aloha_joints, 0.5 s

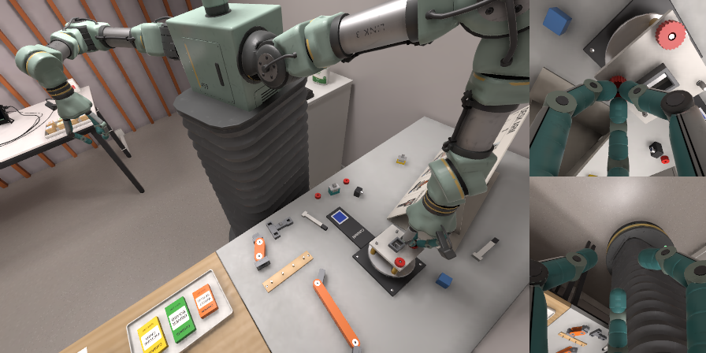R joints 105 67 -100 121 -119 110 18, 398 -337 314, 0 0 -100, -100 0 0, 44, tips 0 -30 146, 26 15 146, -26 15 146. L joints 7 116 -93 112 -56 7 -65, 47 608 125, 0 1 -100, 89 -45 0, 5, tips 0 11 147, 9 -5 147, -10 -5 146. Torso joints 440. Base. Camera 469 580 725, -44 -53 -72, -66 74 -14
[0.131, 2.017, -1.618, 1.947, -0.984, 0.124, -1.136, 0.04, 0.000, 0.011, 0.147, 0.009, -0.005, 0.147, -0.010, -0.005, 0.146, 1.837, 1.169, -1.743, 2.113, -2.069, 1.921, 0.319, 0.31, 0.000, -0.030, 0.146, 0.026, 0.015, 0.146, -0.026, 0.015, 0.146, 0.440, 0.000, 0.000, 0.000]

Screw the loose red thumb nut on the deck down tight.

[0.058, 2.023, -1.583, 1.957, -0.626, 0.084, -0.702, 0.07, 0.000, 0.011, 0.146, 0.012, -0.008, 0.149, -0.010, -0.010, 0.148, 1.838, 1.169, -1.743, 2.113, -2.068, 1.921, 0.318, 0.31, 0.000, -0.031, 0.146, 0.026, 0.015, 0.146, -0.026, 0.015, 0.146, 0.440, 0.000, 0.000, 0.000]
